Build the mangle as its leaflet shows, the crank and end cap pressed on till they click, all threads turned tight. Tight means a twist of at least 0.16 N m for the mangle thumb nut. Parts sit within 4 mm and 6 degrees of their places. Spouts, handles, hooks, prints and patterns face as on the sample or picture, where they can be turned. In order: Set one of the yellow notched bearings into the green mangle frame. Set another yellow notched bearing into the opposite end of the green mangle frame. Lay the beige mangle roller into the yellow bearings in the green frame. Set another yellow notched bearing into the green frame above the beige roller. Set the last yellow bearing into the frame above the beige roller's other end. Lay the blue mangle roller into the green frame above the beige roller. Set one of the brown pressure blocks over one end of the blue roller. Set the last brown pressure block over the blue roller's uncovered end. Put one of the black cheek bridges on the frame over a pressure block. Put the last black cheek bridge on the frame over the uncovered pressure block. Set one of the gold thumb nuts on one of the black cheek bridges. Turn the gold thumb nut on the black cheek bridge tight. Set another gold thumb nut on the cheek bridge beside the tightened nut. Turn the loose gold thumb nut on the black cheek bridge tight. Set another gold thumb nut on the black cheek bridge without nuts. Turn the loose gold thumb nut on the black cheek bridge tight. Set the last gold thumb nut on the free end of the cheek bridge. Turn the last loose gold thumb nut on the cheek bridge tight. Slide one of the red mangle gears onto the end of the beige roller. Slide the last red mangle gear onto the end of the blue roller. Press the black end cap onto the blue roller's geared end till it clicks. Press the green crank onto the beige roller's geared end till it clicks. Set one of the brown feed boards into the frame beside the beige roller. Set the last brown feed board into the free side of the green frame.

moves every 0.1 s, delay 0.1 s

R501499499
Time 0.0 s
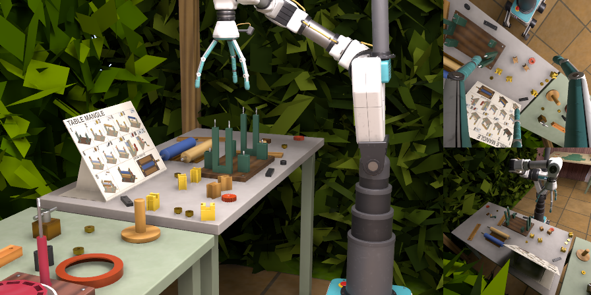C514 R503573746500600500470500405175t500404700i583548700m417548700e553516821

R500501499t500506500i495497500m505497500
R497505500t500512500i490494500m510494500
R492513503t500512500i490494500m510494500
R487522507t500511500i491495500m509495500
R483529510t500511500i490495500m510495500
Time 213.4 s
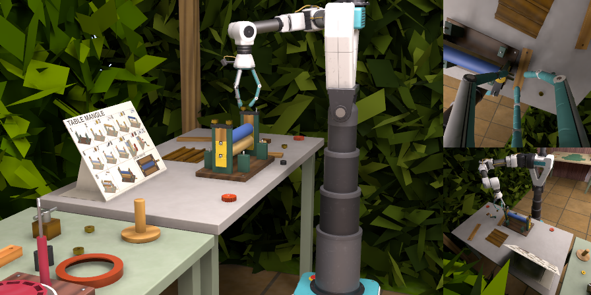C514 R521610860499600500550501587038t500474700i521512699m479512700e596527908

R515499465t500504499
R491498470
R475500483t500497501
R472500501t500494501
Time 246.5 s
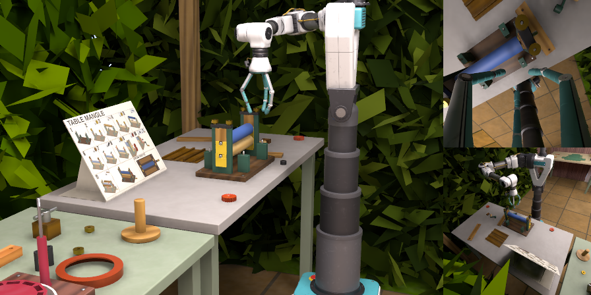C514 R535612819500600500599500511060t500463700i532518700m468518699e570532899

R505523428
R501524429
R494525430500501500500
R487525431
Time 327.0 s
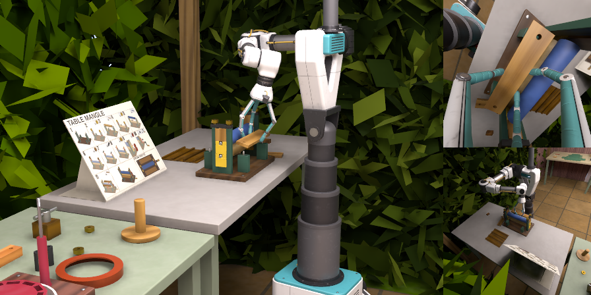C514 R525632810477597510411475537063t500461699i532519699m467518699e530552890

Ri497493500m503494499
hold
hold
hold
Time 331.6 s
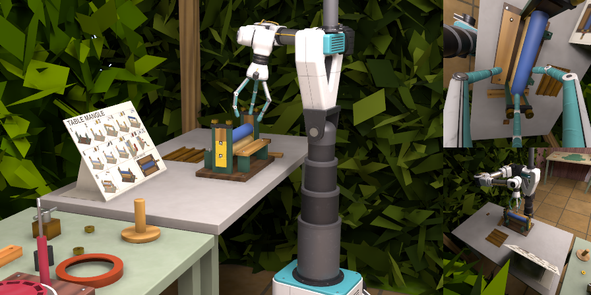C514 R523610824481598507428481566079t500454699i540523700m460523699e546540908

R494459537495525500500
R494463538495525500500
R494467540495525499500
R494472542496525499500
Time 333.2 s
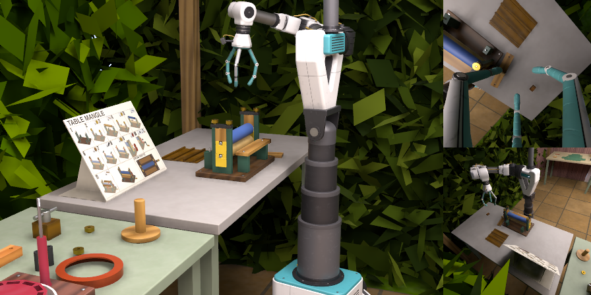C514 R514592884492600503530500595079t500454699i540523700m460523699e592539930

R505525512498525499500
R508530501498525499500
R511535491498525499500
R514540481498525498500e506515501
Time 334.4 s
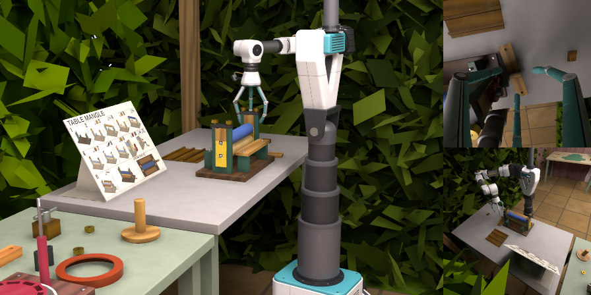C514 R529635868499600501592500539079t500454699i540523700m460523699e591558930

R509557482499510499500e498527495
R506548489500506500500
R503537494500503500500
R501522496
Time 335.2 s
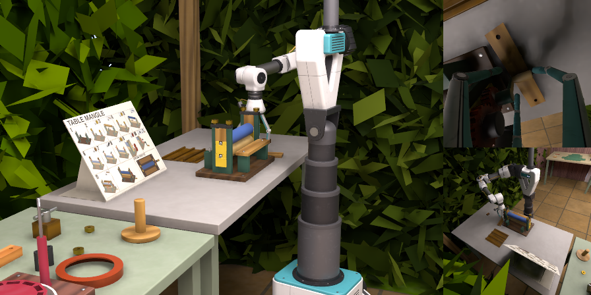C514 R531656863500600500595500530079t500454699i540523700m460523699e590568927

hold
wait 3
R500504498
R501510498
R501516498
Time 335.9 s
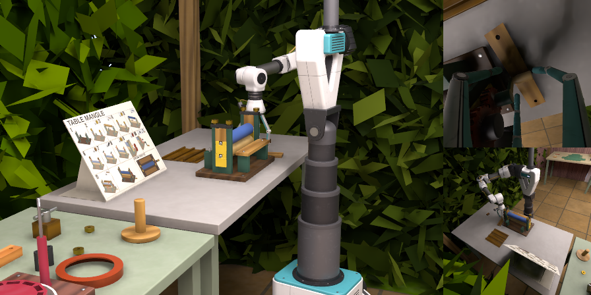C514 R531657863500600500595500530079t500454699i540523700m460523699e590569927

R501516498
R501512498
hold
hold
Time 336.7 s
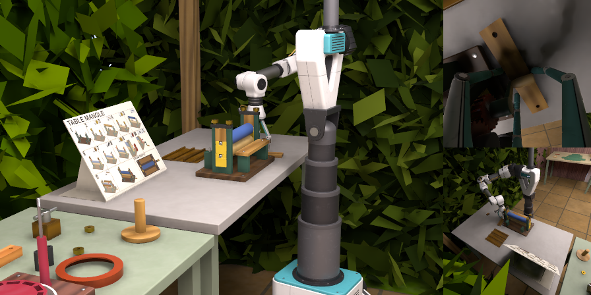C514 R531662863500600500595500530066t500461699i535520700m465520699e590571927

Rt500503499i494497498m505498499
Rt500505499i490494498m507497499
Ri491494498
Rt500507500i490494499m509496499
Rt500506499
Ri489493498
Ri490493498m507498499
Rm507499499
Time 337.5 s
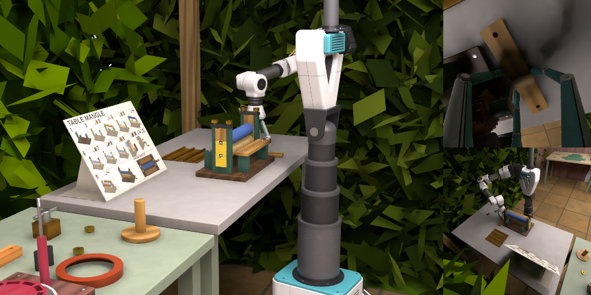C514 R531662863500600500595500530062t500464699i535520700m469517699e590571927

hold
R501498500
R502497502
R504497508
R507497516
R511498523
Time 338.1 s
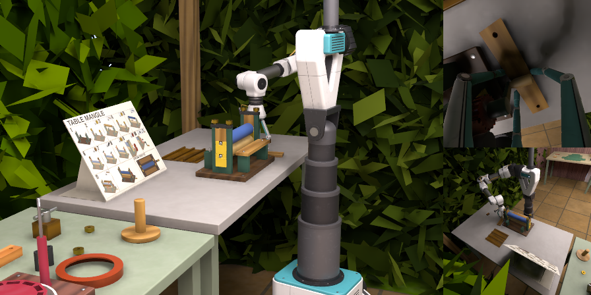C514 R532661866500600500595500530062t500464699i535520700m469517699e592570927

R513498528
R513496530m507500499
R511492532500498500500
R504484526500494499500
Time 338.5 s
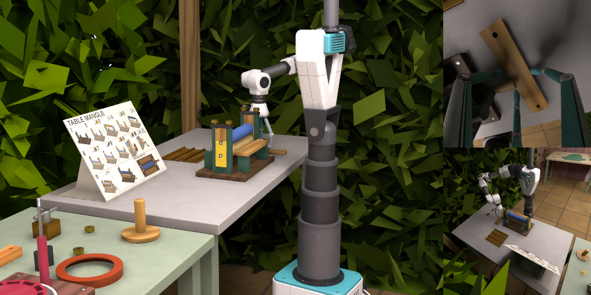C514 R536660875500600500595500530062t500464699i535520700m469518699e603567930

R492473513499488498500i489494498m506497498
R479462499499483497500e481483502
R469454489498479496500
R465450484498477496500
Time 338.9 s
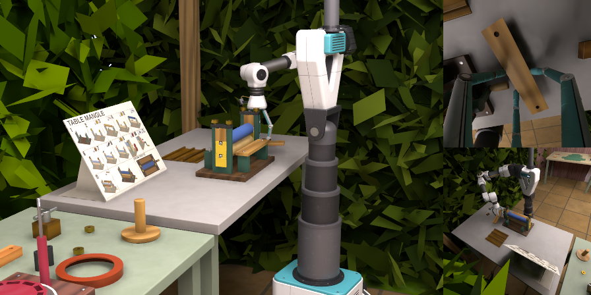C514 R532650878503600499589498545059t500465698i535520700m470515698e599562930

R464448482498476496500m506502500
R463449481497476497500
R462451481497476497500
R460456479496476497500
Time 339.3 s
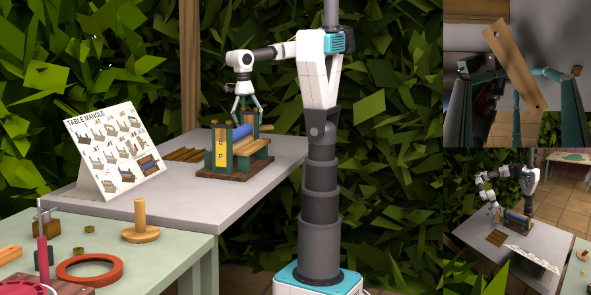C514 R520634872508600497574497568059t500466698i535520700m470515699e584557928

R458462476496476497500
R455473471496477497500i490493498m507503499
R451486467496477497500
R453499461496477498500e445501471
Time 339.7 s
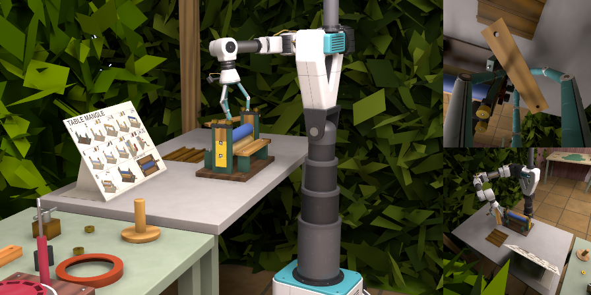C514 R506624864513599495553498585059t500466698i536520700m471516699e566554921

R459508455495477498500e449505469
R470511451495477498500t500503500i488494498m504498499
R482511448494477498500
R492509447494477499500
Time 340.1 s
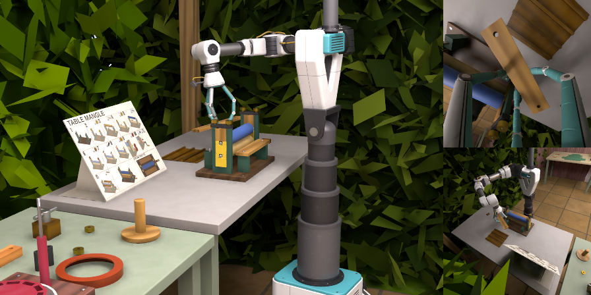C514 R495627849518598493529502596059t500466699i535520700m470515698e550555910

R500507446494477499500
R505504447494477499500i490493498m506501499
R509503448493477499500
R509504454494480499500
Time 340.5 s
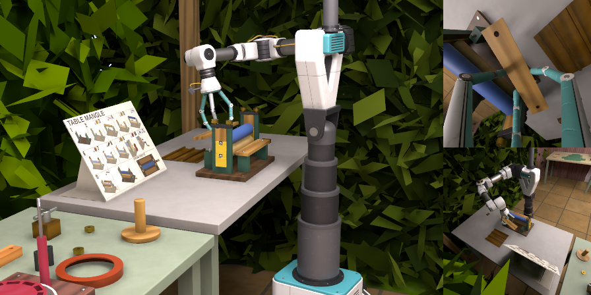C514 R495629832521597491503508600059t500466699i536520700m471515698e541559902

R509507464495485499500
R506508476497490499500
R503507487
R501504494499498500500
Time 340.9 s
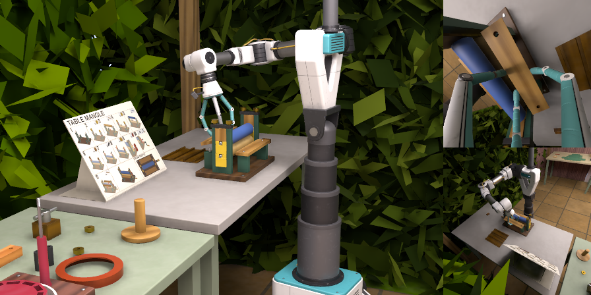C514 R498632822524597490489513599059t500466699i536520700m471515698e537562897

hold
hold
Rm506502499
hold
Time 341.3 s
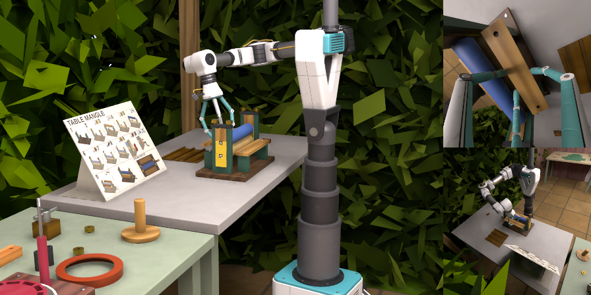C514 R498633822524597490488513598059t500466699i536520700m471515698e538562897

hold
hold
Ri488494498m504498499
hold
hold
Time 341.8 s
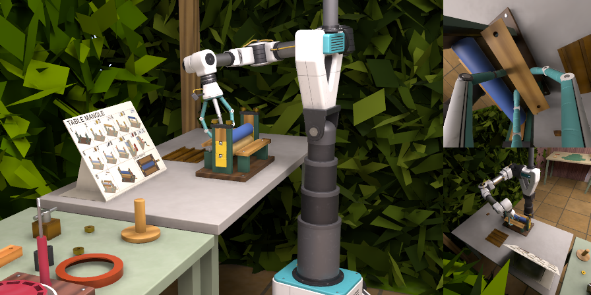C514 R498633822524597490488513598059t500466699i535520700m471515698e538562897

R502499499499501501500m505500499
R503500500498502502500
R504503500i490493498m506501499
R503505500499501502500
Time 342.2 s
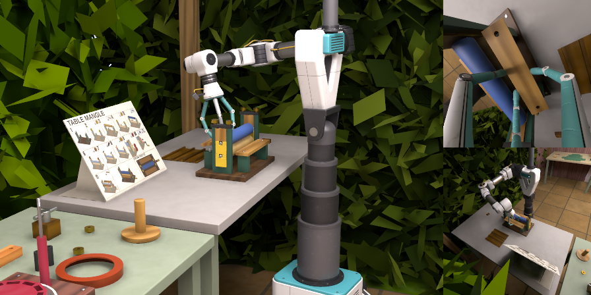C514 R499633822522597488490515598059t500466699i535520700m470515698e539563899

R501507499
R500508498
R500508498
R500508499
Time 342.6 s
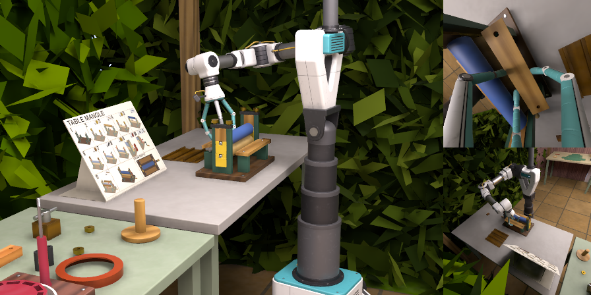C514 R499636822521597488490515598059t500466699i536520700m471515698e540564899

R500508499
R501508499
hold
hold
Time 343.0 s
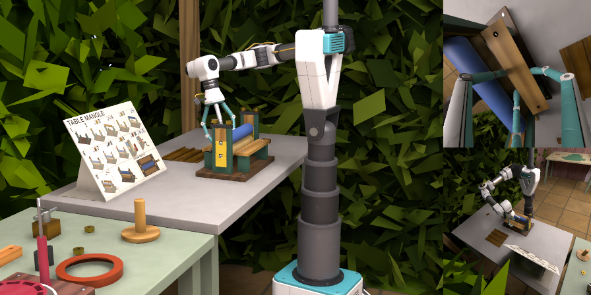C514 R499639822521597488490515598059t500466699i536519699m471515698e540566899

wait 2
Rt500502500i494497499m503501500
Rt500499500i500500501m500500501
Ri501500500m499500500
Rt500498500i501501500m499501500
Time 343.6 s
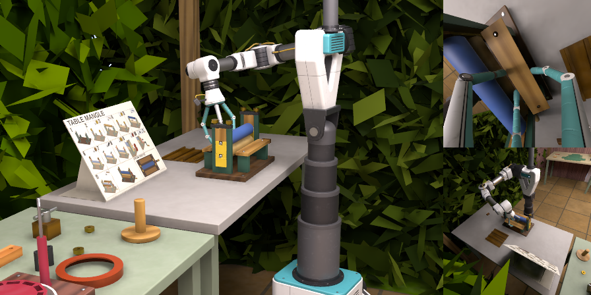C514 R499639822521597488490515598061t500465699i537520700m471515699e540566899

Rt500498500i501501500m498502500
Rt500497500i502501500m497502500
Rt500492500i504503500m493505500
Ri503503500m493505501
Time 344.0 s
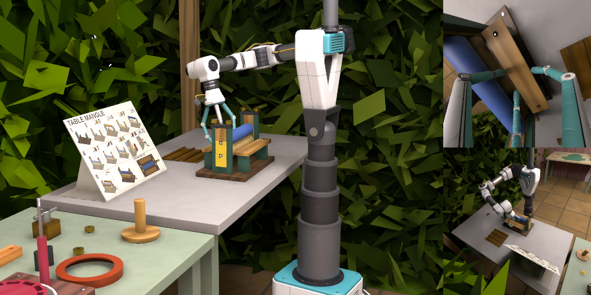C514 R499639822521597488490515598066t500462699i539521700m468517699e540566899

Ri500501500
Ri498499500
Rt500500501i497499500
hold
hold
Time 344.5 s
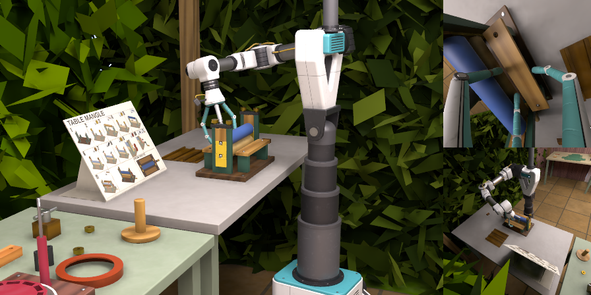C514 R499639822521597488490515598075t500456700i539522700m462521699e540566899

R500494499
R500487499
R499474499
R498463498t500497500i502501500m498502500
R494451499t500492500i507504500m493505500
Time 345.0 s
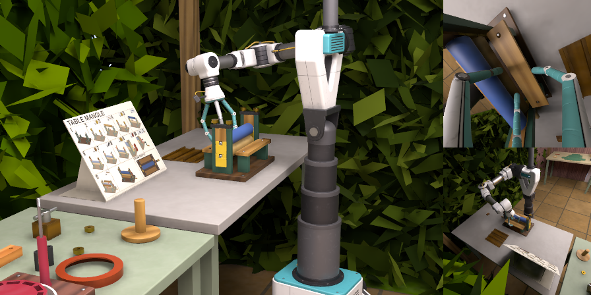C514 R499632822521597488490515598076t500455700i539522700m462522700e540563899

R490444498501500501500t500487500i511506500m488507500
R485440500502500502500t500488500i511506500m489506500
R481437499502500503500
R479436499
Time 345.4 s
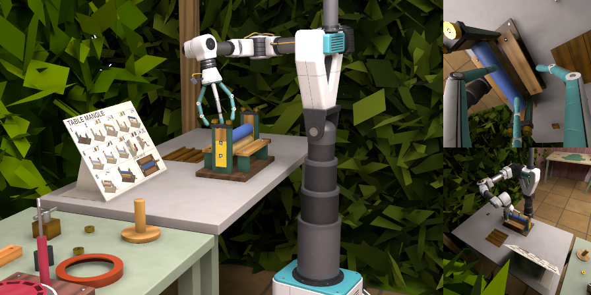C514 R494614822519598489490513599104t500441700i551529700m449529700e537552898

R479437499502500502500
R480440500502500502500e494453490
R481444499502500503500e495452490
R485454499e498460492
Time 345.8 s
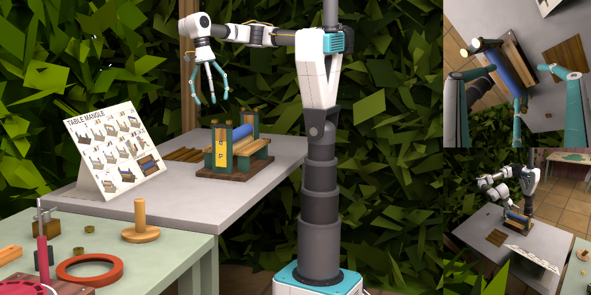C514 R487594823517598491489511599105t500441700i551529700m449529700e534538894

R489468499e498476493
R494481499
R496489499
hold
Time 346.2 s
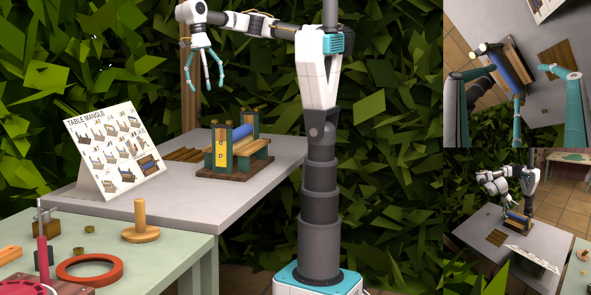C514 R484586823516598491489511599105t500441700i551529700m449529700e533531892

hold
R500499499
hold
hold
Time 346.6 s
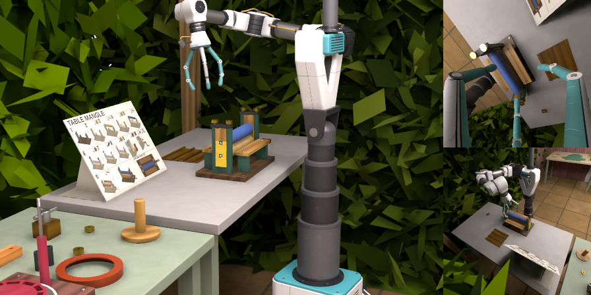C514 R484585823515598491489511599105t500441700i551529700m449529700e533531892

hold
hold
hold
hold
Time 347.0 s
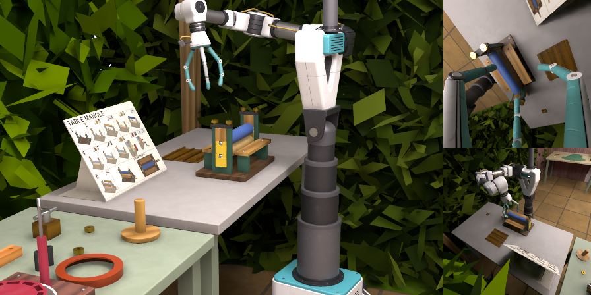C514 R484585823515598491489511599105t500441700i551529700m449529700e533531892

done
